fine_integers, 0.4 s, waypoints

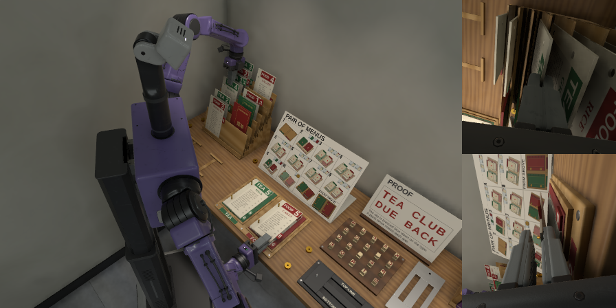R 362 -157 37, 89 46 0, 9 -15 -98, 13. L 404 577 274, -18 -10 -98, 87 45 -21, 2. Base. Camera 67 -757 1177, 17 68 -72, 97 -24 0
36203,-15711,3654,-14851,7301,-9850,1295,40393,57674,27363,-15679,-25861,2700,223,0,0,0

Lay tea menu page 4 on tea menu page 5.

33445,-18876,5196,-14805,7215,-9863,1291,41782,58455,37859,-15756,-25997,2352,0,1,-3,-2
